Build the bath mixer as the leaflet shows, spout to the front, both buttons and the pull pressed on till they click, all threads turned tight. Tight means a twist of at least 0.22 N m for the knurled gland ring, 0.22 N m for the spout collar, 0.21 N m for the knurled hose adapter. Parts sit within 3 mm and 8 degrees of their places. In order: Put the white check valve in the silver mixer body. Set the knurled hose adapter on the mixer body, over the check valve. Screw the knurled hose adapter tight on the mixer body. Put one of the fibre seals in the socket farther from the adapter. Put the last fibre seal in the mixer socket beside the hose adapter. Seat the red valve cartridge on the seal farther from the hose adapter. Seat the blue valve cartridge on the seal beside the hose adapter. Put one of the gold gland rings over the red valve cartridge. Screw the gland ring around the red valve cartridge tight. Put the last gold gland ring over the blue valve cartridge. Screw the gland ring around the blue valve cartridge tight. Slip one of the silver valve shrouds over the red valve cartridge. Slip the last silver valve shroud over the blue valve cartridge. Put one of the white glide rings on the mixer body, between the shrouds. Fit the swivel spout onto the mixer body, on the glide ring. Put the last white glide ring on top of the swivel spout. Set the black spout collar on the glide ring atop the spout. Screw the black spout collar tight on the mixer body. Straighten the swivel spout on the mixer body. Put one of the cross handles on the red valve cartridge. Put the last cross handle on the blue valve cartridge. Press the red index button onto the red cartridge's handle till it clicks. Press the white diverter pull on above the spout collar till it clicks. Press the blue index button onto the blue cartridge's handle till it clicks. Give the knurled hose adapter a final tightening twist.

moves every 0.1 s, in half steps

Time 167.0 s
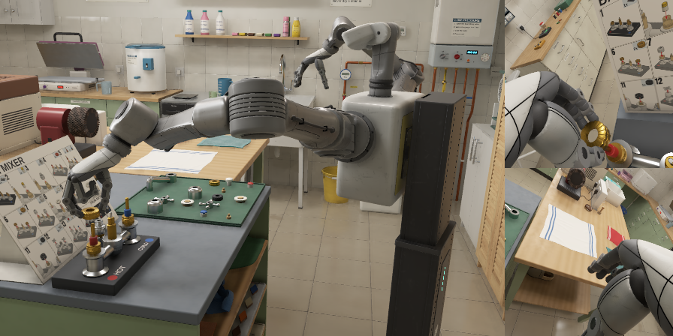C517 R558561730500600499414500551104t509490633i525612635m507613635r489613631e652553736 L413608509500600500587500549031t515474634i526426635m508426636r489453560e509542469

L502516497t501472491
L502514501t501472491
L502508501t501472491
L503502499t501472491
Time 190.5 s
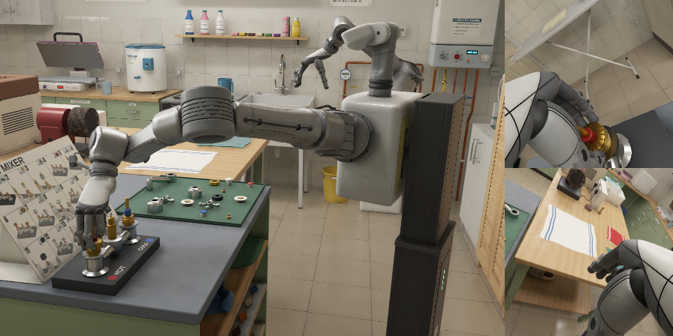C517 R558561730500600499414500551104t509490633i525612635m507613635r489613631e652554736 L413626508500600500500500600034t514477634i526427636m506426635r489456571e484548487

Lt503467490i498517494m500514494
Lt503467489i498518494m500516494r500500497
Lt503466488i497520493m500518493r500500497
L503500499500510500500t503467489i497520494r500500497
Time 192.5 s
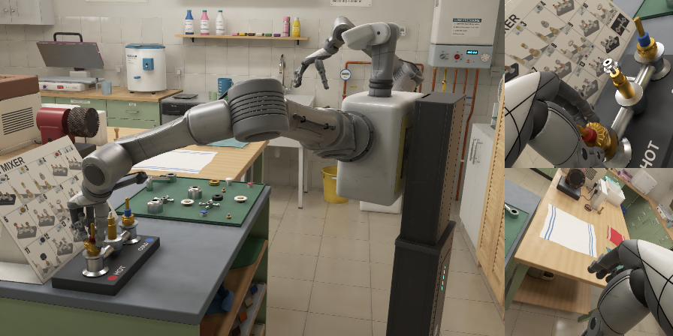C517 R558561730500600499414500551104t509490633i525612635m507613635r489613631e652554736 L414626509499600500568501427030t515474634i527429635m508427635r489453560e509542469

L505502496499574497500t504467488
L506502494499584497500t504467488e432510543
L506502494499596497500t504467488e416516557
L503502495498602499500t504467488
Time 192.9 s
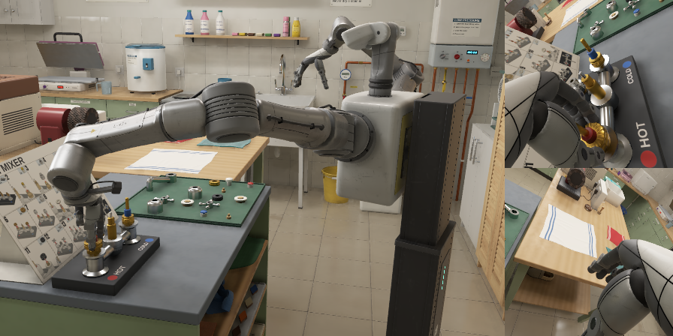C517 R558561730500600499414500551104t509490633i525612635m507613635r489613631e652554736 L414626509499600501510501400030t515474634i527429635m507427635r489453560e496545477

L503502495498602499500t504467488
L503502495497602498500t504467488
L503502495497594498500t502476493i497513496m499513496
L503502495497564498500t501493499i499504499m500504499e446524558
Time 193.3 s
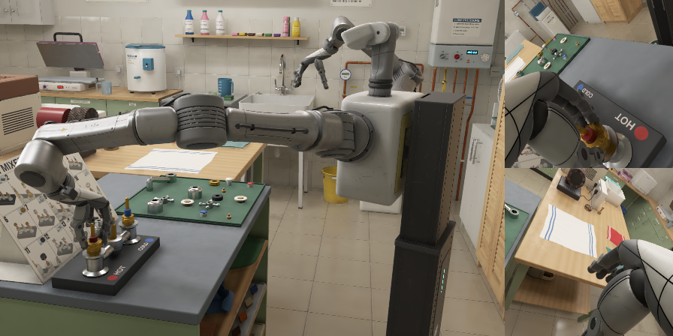C517 R558561730500600499414500551104t509490633i525612635m507613635r489613631e652554736 L414626509500600502448501414030t514474634i526429635m507427635r489453560e480552491

L502502497497534498500t500501500i500499500m500499500
hold
Li500499500m500499500
Lt500500499m500499500
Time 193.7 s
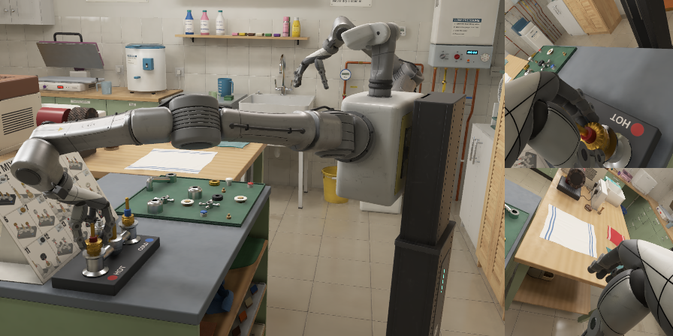C517 R558561730500600499414500551104t509490633i525612635m507613635r489613631e652554736 L414626508501600501436501423035t514477634i527427636m507424635r489453560e477553495

Lt500502500i500497500m500497500
Lt499505500i500491500m500493500r500502504
Li499490499m500491500r500501505
L503498499t500502500i499495499m500495500r500501506
L503498499500482500500i499500500m499500500r500501506
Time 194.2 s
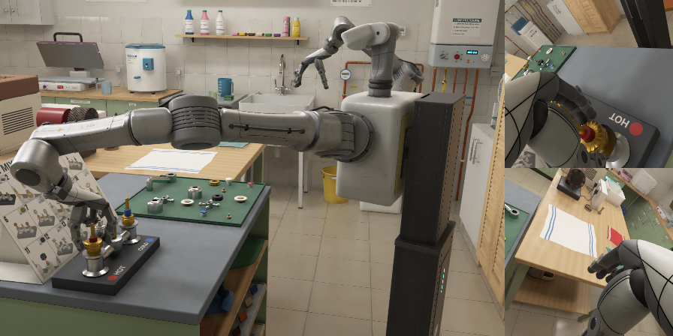C517 R558561730500600499414500551104t509490633i525612635m507613635r489613631e652554736 L414627508501600500436501423048t513481634i526417635m507416635r489454565e477553495

L504498500500442500500t500499500m500503500
L504496500500412500500r500502504
L504494500501400503500
L504496500501396503500
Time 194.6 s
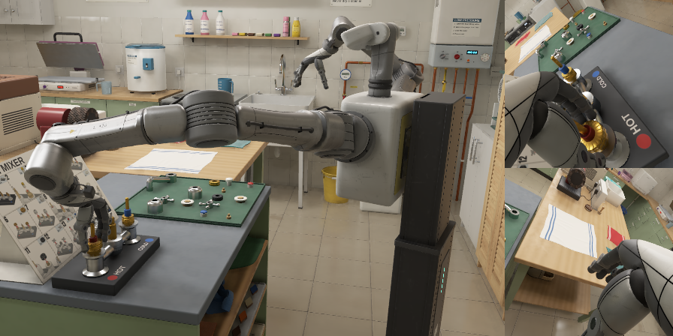C517 R558561730500600499414500551104t509490633i525612635m507613635r489613631e652554736 L414627508501600499486499401045t514480634i525419635m507419635r489457571e488548483

L503496502502396501500
L501496503502402501500
L502498501501412503500
L502498501500422504500
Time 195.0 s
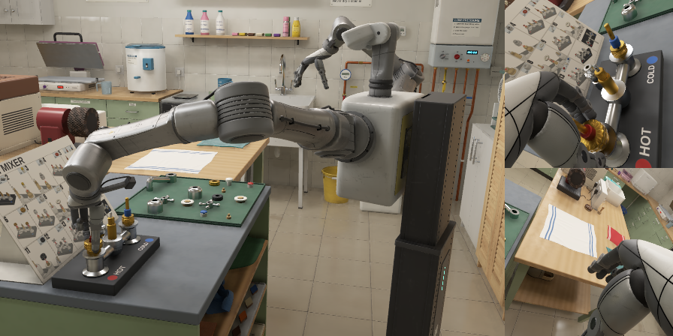C517 R558561730500600499414501551104t509490633i525612635m507613635r489613631e652553736 L414627508502600499555498416045t514480634i525419635m507419635r489457571e504543471

L502496501502428504500
L502496504502434504500
L502496504501438503500
L501496505501438503500
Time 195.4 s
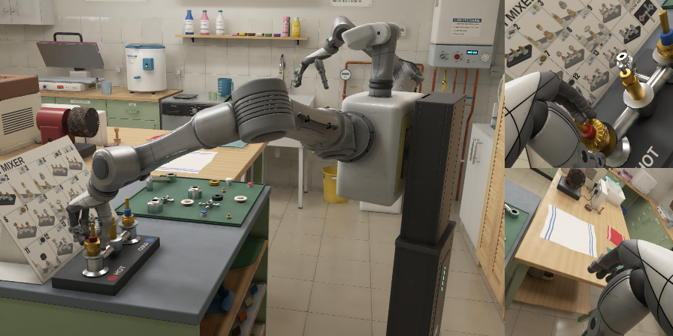C517 R558561730500600499414501551104t509490633i525612635m507613635r489613631e652553736 L414627509501600500585499448045t514480634i525419635m507419635r489457571e511542467

L500498504501434503500
L499498502501432503500
L500498500501422503500
L500498500499410502500
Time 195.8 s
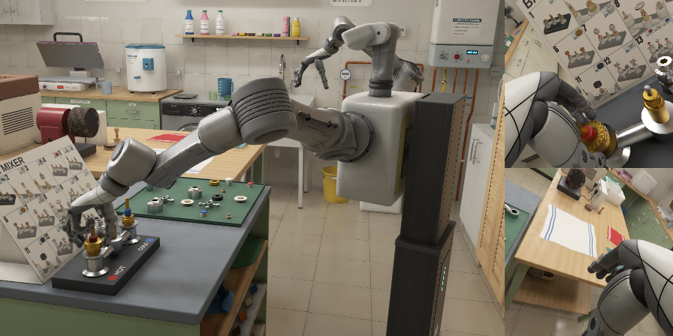C517 R558561730500600499414500551104t509490633i525612635m507613635r489613631e652553736 L414627509500600500600500504045t514480634i525419635m507419635r489457571e511542467

L500498500499402502500
L498498499500398500500e436514536
L498498499500398500500
L497494501498398499500
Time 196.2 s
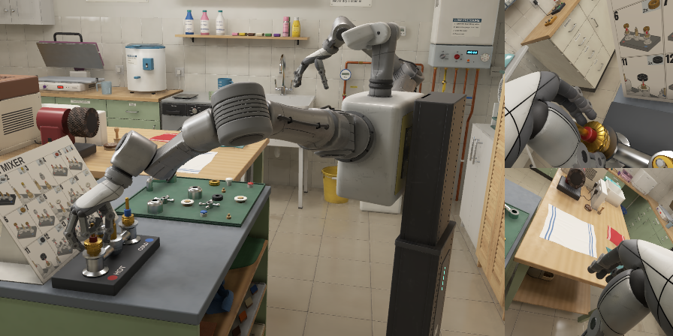C517 R558561730500600499414500551104t509490633i525612635m507613635r489613631e652553736 L413627509499600501572500570045t514480634i525419635m507419635r489457571e499545474

L503500499497396498500t500497500i500504500m500503500
L503498499499396497500t501496500i500505500m500505500
L503498499499418497500i500505500
L504498500499452497500t500501500i500505500m500505500e463502538
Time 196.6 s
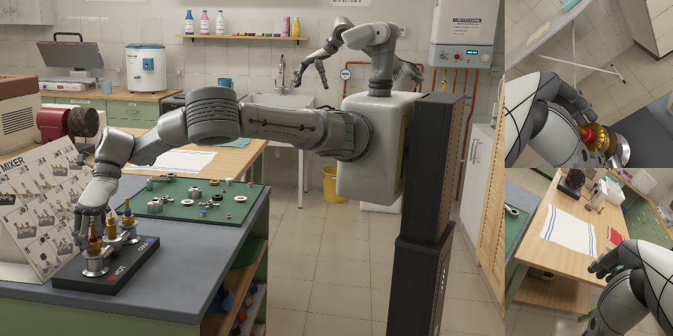C517 R558561730500600499414500551104t509490633i525612635m507613635r489613631e652554736 L413627508499600500509500600039t514478634i525424635m507423635r489457571e486548485

L504498500499480497500i500505500m500505500
L503498499498494499500i500505500m500499500
Lt500494499i500503499m499503499
Lt502480496i499508497m499509497r500499498
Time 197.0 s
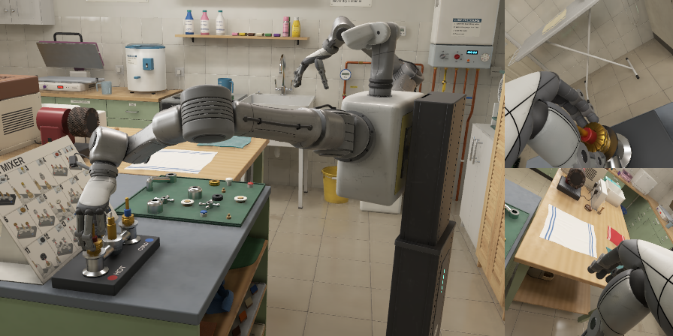C517 R558561730500600499414500551104t509490633i525612635m507613635r489613631e652554736 L413627508499600499500501600037t514479634i526427636m507425635r489457571e484548487

Lt502474494i498512496m499512496r500500497
Lt501480496i498511497m500510497r500500497
Lt501478494i498512497m500511496r500500497
Lt501478494r500500497
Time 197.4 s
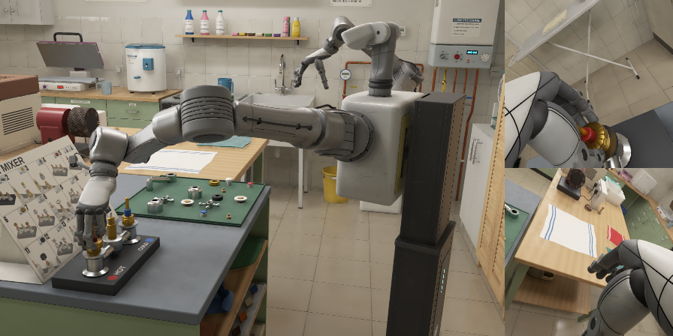C517 R558561730500600499414500551104t509490633i525612635m507613635r489613631e652554736 L413627508500600499500501600032t514476634i525428635m507426635r489457567e484548488

L503498499500508500500t501478494r500500497
L503500499500546500500t501478494r500499497
L502500501503586499500t501478494r500499497
L504500500503606499500t501476493i499513496m500511496r500499497
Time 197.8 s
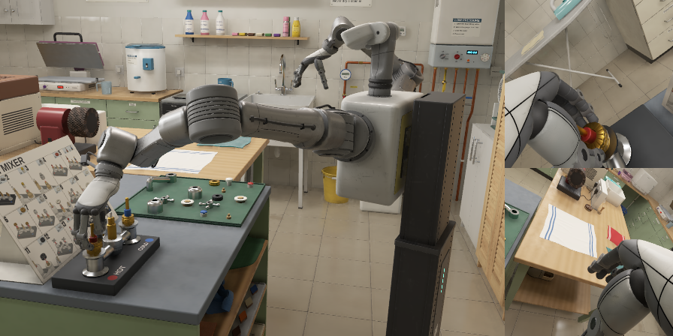C517 R557561730500600499414501551104t509490633i525612635m507613635r489613631e652554736 L413627509500600499522501597032t514475634i525428635m507426635r489456564e489547482

L504500500502612501500t501473492i498514496m500513495
L504500500502612501500t502469490i498516495m499515494r500499498
L506500501502612501500t502468489
L506500501502612501500t502468490i498517495r500498499
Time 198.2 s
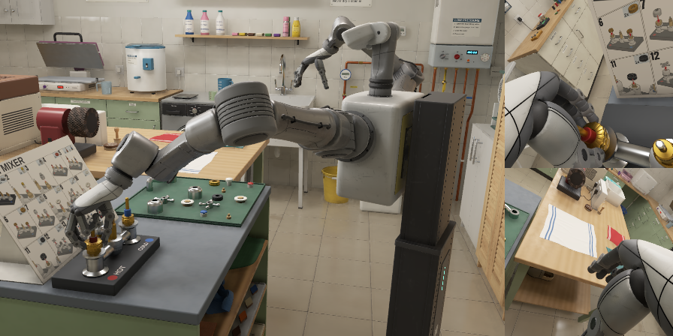C517 R558561730500600499414501551104t509490633i525612635m507613635r489613631e652554736 L413627509500600499591500541031t514475633i526428635m506427634r489455561e505544470

L507500500503610499500t501469490
L507500497503592499500t501469490
L505500496502574501500t501470489m501516494
L505500496500564500500t501470489
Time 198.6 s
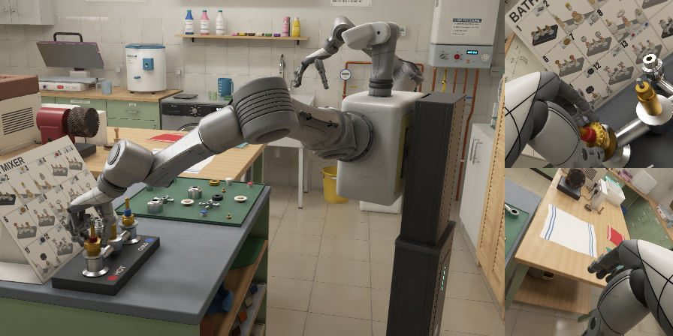C517 R558561730500600499414500551104t509490633i525612635m507613635r489613631e652554736 L414627509499600500597500474031t515474634i527428635m506426634r489453560e512542467

L505500496501562498500t501469489
L505502496501562498500t501469489
L505502496499562497500t501470489
L505502496499564497500t501470489
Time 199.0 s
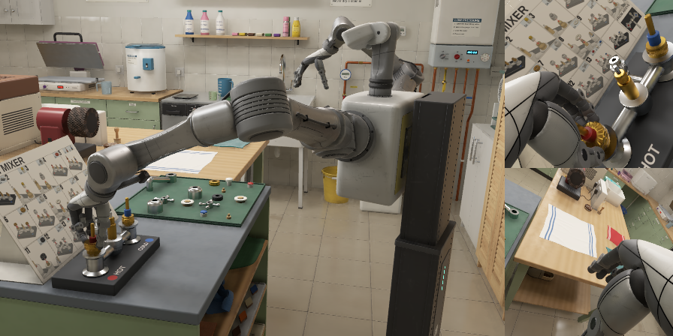C517 R558561730500600499414500551104t509490633i525612635m507613635r489613631e652554736 L414627509499600500575501434031t515474633i527428635m507426634r489453560e509542468

L505502496499574497500t501470490
L505502496499586497500t501470490
L505502496499596497500t501470490e417516555
L503502495499604497500t501470490
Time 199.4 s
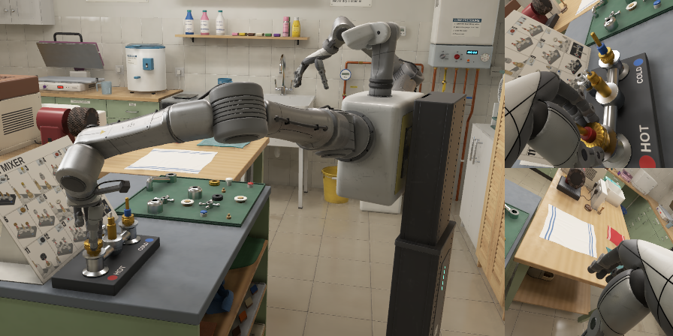C517 R558561730500600499414500551104t509490633i525612635m507613635r489613631e652554736 L414626509499600501524501403030t515474633i527429635m507426634r489453560e497545475

L502502497497610498500t501470490
L502502497497612498500t501470490
L502504497497612498500t501470490
L500504496497612498500t500470490e425538593
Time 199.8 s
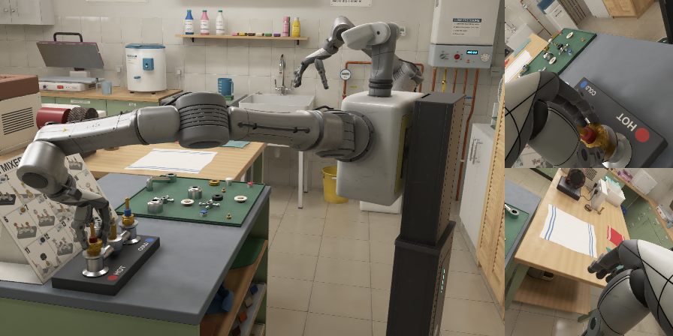C517 R558561730500600499414500551104t509490633i525612635m507613635r489613631e652554736 L414626508500600502445501416030t515474633i527430635m507427634r489453560e479552491

L502502497496592500500t500484496i498508498m500508498
L501502498496554500500t500499500i500499500m500500501
L501502498496524500500t500500499m500499500
L502502497t500500499i500499500
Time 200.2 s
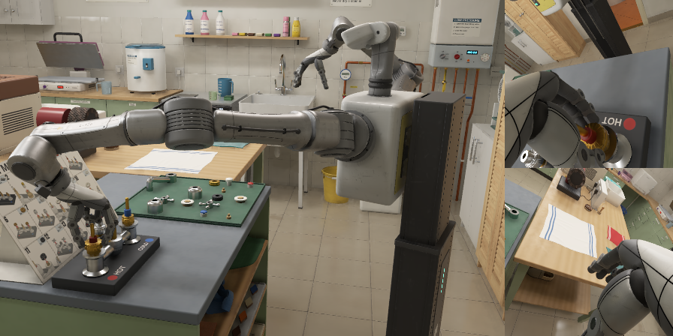C517 R558561730500600499414500551104t509490633i525612635m507613635r489613631e652554736 L414626508501600501414501449033t514476634i527428635m507426634r489453560e472555501

Li500499500m500499500
Lt500500501i500499500m500499500
Lt499504500i500495500m500495500
Lt499505501i499490500m500492501r500502505
